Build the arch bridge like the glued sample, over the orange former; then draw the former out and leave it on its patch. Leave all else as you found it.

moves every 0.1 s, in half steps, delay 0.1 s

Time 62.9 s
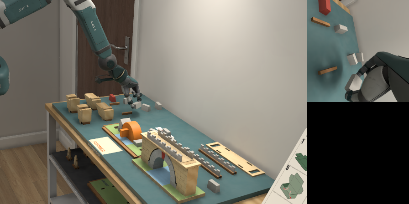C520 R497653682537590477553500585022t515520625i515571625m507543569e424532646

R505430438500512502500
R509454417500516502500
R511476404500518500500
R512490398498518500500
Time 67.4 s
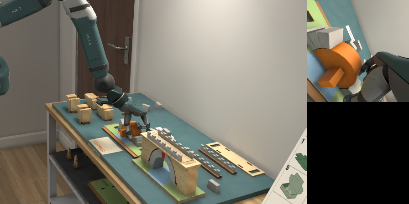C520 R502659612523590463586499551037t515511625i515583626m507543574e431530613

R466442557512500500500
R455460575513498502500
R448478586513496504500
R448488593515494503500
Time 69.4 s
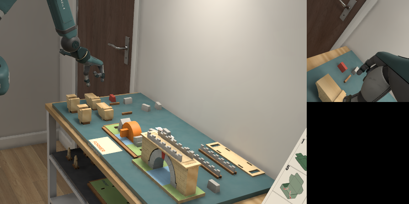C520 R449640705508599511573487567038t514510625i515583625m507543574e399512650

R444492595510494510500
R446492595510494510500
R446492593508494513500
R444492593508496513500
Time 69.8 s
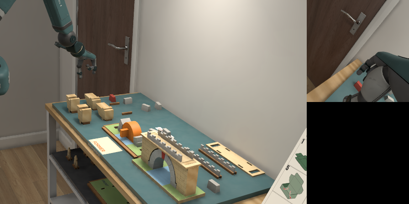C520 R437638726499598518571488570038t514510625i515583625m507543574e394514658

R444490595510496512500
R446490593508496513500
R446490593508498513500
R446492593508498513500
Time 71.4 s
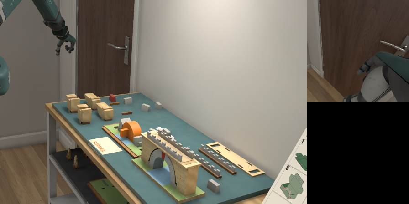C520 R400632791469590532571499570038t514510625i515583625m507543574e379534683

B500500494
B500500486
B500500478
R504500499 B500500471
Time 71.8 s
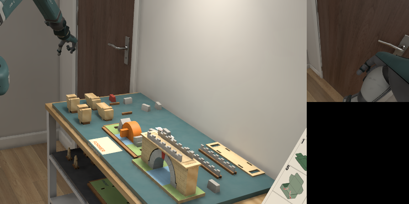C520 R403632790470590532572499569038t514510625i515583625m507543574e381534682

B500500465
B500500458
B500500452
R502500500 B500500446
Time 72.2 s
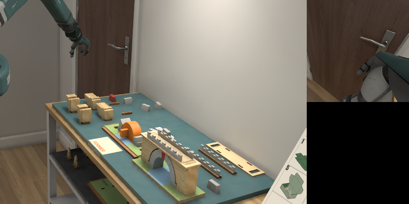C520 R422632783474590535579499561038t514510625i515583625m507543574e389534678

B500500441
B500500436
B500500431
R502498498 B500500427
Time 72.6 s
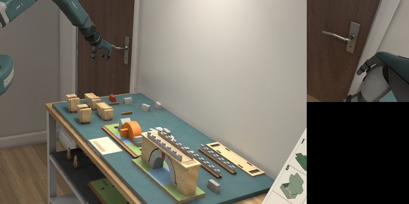C520 R453632767480590540589499546038t514510625i515583625m507543574e401535670

B500500424
B500500421
B500500419
B500500418
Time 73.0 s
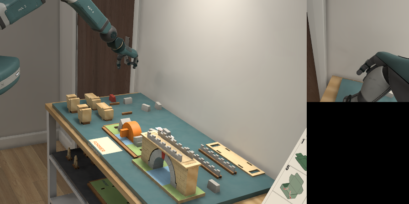C520 R483632742489590543596499527038t514510625i515583625m507543574e414534655

R500500498 B500500417
B500500416
B500500416
B500500417
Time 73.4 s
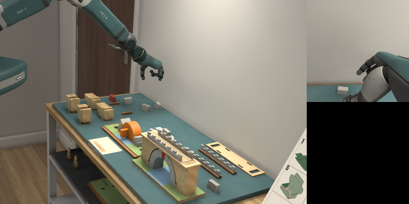C520 R515632699501590544600499499038t514510625i515583625m507543574e424534637

B500500419
B500500422
B500500425
B500500428
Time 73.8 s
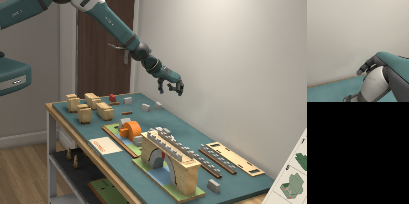C520 R533632654512590543597499475038t514510625i515583625m507543574e430534617

B500500432
R500500500 B500500437
B500500443
B500500448
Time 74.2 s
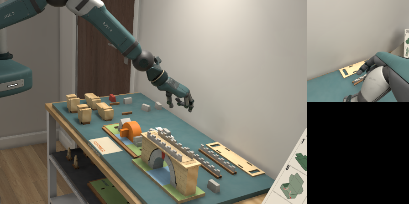C520 R539632614520590539589499455038t514510625i515583625m507543574e430534599

B500500453
R500498500 B500500459
B500500466
R498500502 B500500474
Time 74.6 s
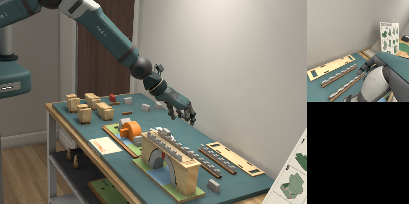C520 R538632586526590536582499443038t514510625i515583625m507543574e428534587

B500500481
B500500488
R500498500 B500500494
B495500499
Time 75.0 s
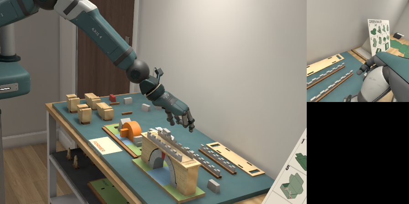C520 R536632575528590534578499438038t514510625i515583625m507543574e427534582

R500500500 B484500501
B471500501
B460500500
B450500500
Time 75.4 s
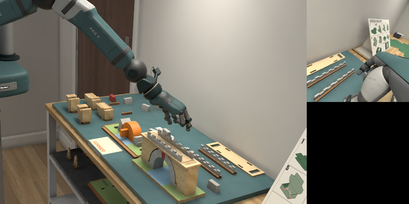C520 R533632580528590534578500437038t514510625i515583625m507543574e424534588

B443500500
B439500500
B436500500
B436500501
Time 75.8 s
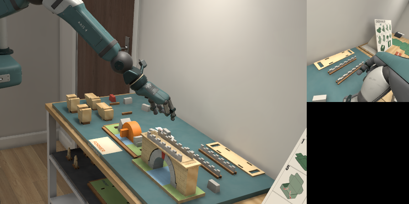C520 R521632601528590534578499437038t514510625i515583625m507543574e411534608

B439500501
B445500500
B452500500
B461500500
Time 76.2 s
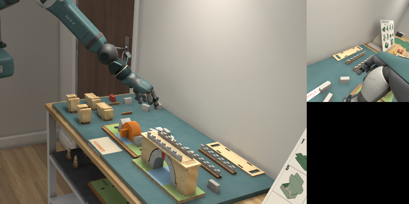C520 R507632624528590534578499438038t514510625i515583625m507543574e398534631

B472500500
B485500500
hold
hold
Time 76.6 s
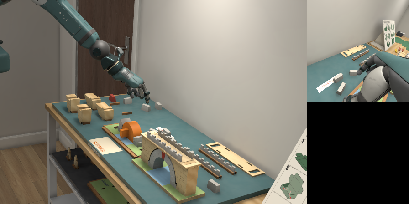C520 R500632635528590534578499438038t514510625i515583625m507543574e391534642

hold
hold
hold
hold
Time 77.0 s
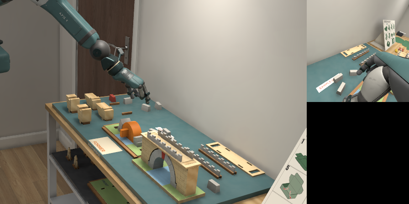C520 R501632635528590534578499438038t514510625i515583625m507543574e391534642

R517532493
R535564490502502500500
R546586486504504499500
R546588486
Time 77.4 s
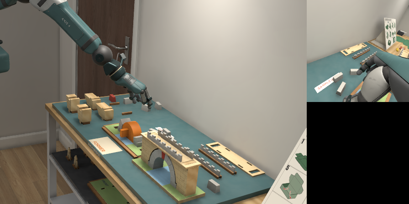C520 R504639634528590534578500437038t514510625i515583625m507543574e395542641

R535576492502502498500
R526560497
R514534499
hold
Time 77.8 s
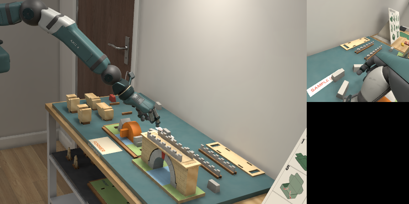C520 R512654632529589535577501436038t514510625i515583625m507543574e401560640

hold
R500498498
hold
R500504500
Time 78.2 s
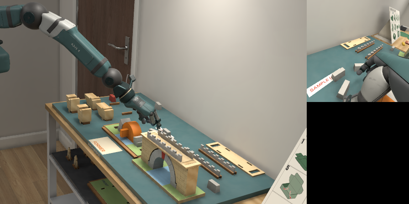C520 R513657632530589535577500436038t514510625i515583625m507543574e401562640

R505520507
R513536514500498500500
R515538516
R510532512500498500500
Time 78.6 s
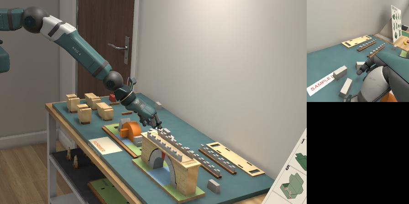C520 R514661633529589536577500436038t514510625i515583625m507543574e402567641

R505522507
R505514505t501505500i501495500
R503508504
Ri500495500
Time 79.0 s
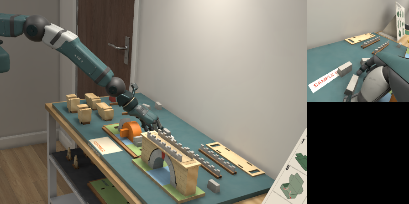C520 R516667635529589536578500437037t515511625i515583626m507543574e403574642

Rt500504500i500495500
Rt500503500i500495500
R500500500t500504500i500495500
Rt500504500i500495500
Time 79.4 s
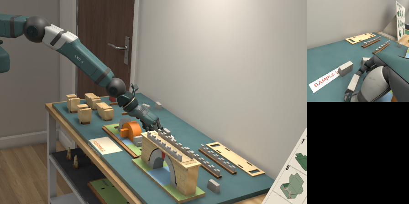C520 R516667636529589536578500437029t515516625i515576626m507543574e403574642

Rt500504500i500495500
Rt500504500i500495500
Rt500501500i500498500
Rt500504499i500496499m500500498
Rm500500497
Rt500506499i500494499m500500497
Rm500500497
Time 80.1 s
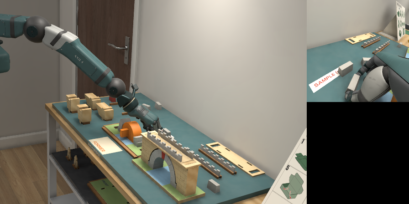C520 R516667636529589536578500437023t515519624i515571625m507543572e403574642

R498498500m500500497
R495490507500498500500i501495499
R491480518500496500500
R479482540500494500500
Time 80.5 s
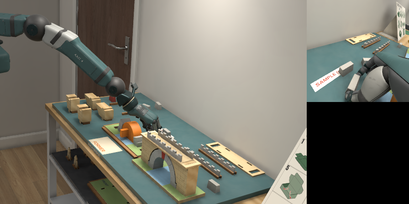C520 R516666637529589536578500438022t515519624i515571625m507543569e403573642

R467492563500490500500
R461498576500488500500
R458500583500488500500
R454500585500486502500
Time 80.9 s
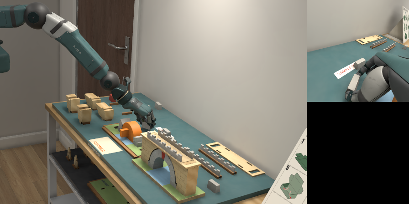C520 R510664648527589537582500442022t515519624i515571625m507543569e402563647

R456500585500486502500
R461502576500488500500
R469504565500490500500
R476504549500492502500
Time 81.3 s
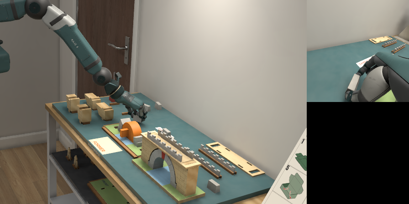C520 R499664667523589540587500451022t515519624i515571625m507543569e401555655

R484506535500494502500
R489510520
R496514509502500500500
R496512503511510494500
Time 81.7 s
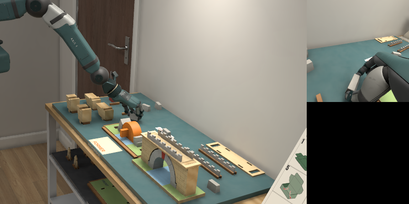C520 R496666673521589540589500454022t515519624i515571625m507543569e400554658

R496508499520520488500
R493506497527524483500
R495506497529524481500
R495506497529522479500
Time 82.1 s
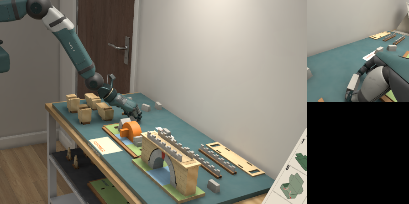C520 R496667674535579550582500442022t515520624i515571625m507543569e401556658

R493506497526518477500
R496494499510506486500
R500482500491494496500
R502480502471482497500
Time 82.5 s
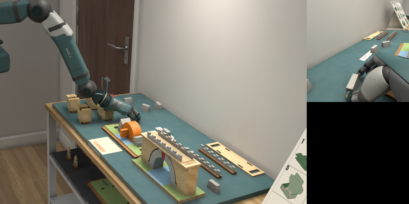C520 R496667673549567556576499435022t515520624i515571625m507543569e401559658

R503486504457472498500
R503490506449468497500
R503490508447466497500
R501490508447464497500
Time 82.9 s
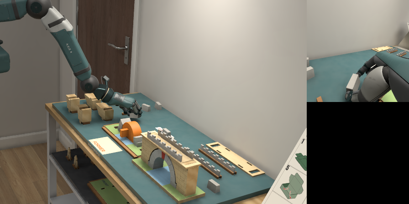C520 R496664673541580543586481453022t515520624i515571625m507543569e401556658

R501490508449464497500
R501492508449464497500
R499494508449464497500
R499498508449464497500
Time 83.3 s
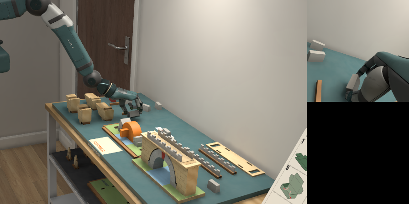C520 R496663674534593514594466493022t515520624i515571625m507543569e400553660

R499504508448464495500
R497506509448464495500
R497506507450464495500
R497506507450464495500
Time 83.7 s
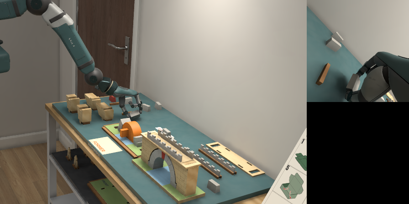C520 R496664675537592488589468532022t515520624i515571625m507543569e399553662

R497508507448462495500
R497510507448462495500
R495510507450464495500
R495510505454466494500
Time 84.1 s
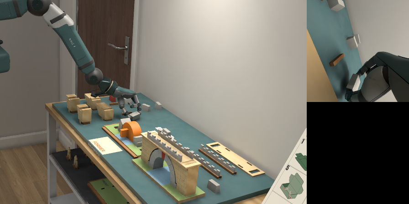C520 R496665675546583468577481562022t515520624i515571625m507543569e399554664

R496510503460470495500
R498512500475482496500
R500514500492494501500
R502508500508506513500
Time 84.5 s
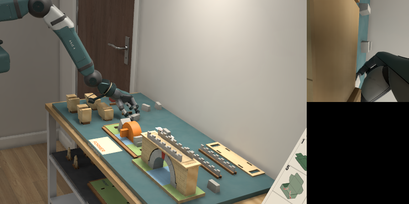C520 R496667675557570457561500579022t515520624i515571625m507543569e400556666

R504500499518518523500
R506496497523524526500
R506496497525526524500
R506496497524526522500
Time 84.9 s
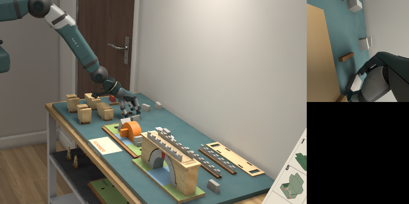C520 R496668675539583461571500570022t515520624i515571625m507543569e400556665

R504496497522524518500t501504500i500496500
R502498498512516510500t500501500i500499500
Rt500499500i500501500
Rt500497500i500503500
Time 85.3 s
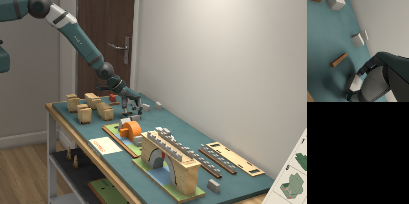C520 R496668675524591467580500559023t515519625i515571626m507543569e400556664

R500500500500500500500t500495500i500505500
Rt500490500i500511500m500500503
Rt500494500i500509500m500500504
Rm500500504
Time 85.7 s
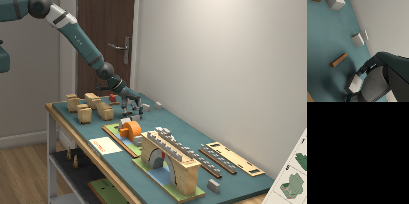C520 R496668675524591467581500559033t515513625i515579626m507543570e400556664

Rm499500503
hold
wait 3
R500500500498498498500
R498500500497496496500t500505500i500496500
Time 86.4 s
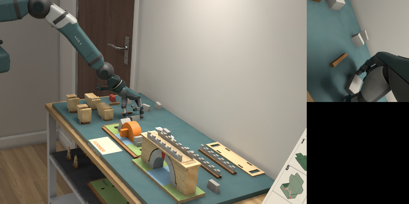C520 R496668675524591467580500559037t515511624i515583626m506543574e400556664

hold
Rt500505500i500496500
Rt500504500i500495500
Rt500504500i500495500
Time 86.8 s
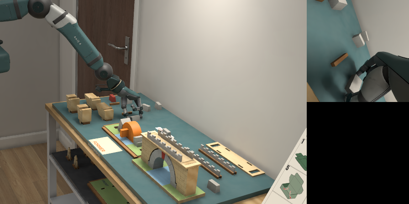C520 R496668675526590466580500561030t515516625i515579626m506543574e400556664

Ri500494500
Rt500504500i500494500
Rt500504500i500494500
Rt500504500i500494500
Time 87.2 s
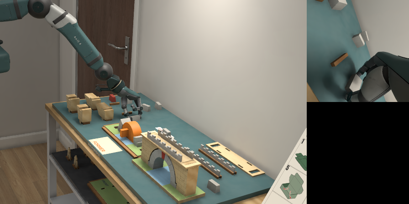C520 R496668675526590466580500561024t515519625i515573626m506543574e400556664

Rt500502499i500496499
R500500500t500503499i500495499m500500498
Rm501500497
R500496500t500506499i500495499
R500480498500498498500m500500497
R499460496498498498500
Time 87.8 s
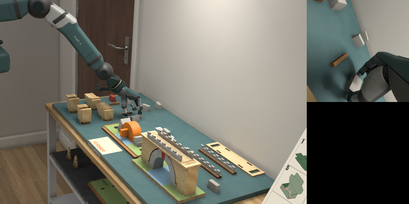C520 R496667675526590466579500561022t515519624i515571626m507543571e400556664

R500432490497498496500
R501414482495496495500
R502406467493498493500
R503414449493500493500
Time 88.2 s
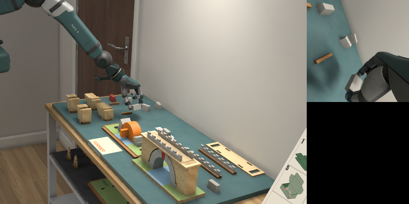C520 R496652672530588464578499562022t515520624i515571626m506543569e397546663

R507438424493504495500
R511464403493508495500
R513484392491508494500
R513496390491508494500
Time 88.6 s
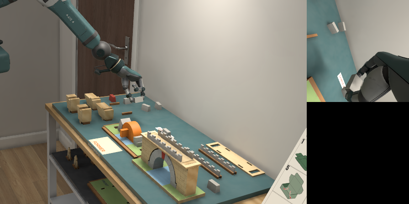C520 R498640655533585458580498559022t515520624i515571626m506543569e393537656

R511500390491510494500
R511502390491510496500
R513506390491510496500
R511512392491508494500
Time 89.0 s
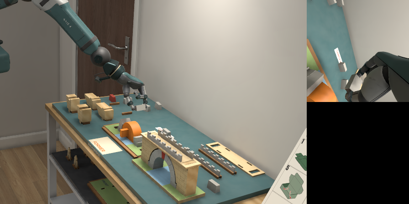C520 R501640634533581451584499555022t515520624i515571626m506543569e394538647

R508530409491506496500
R506544430491504496500
R504546457493502497500
R500540478495500497500
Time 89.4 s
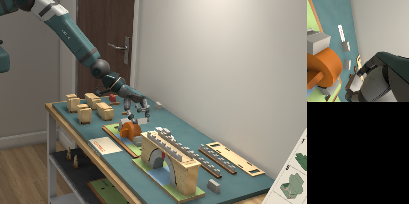C520 R503647613533576444586500550022t515520624i515571626m506543569e396546639

R499530492
R498520498
R498510500
R498506500
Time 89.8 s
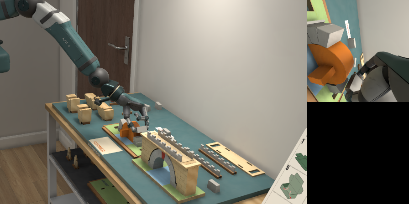C520 R503653612534574443586499550022t515520624i515571626m506543569e398551637

hold
hold
hold
R498508502500500502500
R498516502503500504500
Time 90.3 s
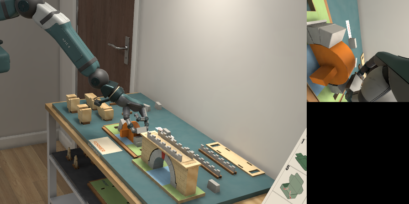C520 R503654612534574443586499550022t515520624i515571626m506543569e398552637

R498516502503500504500
R498512502
R498508502
R498506500500500500500
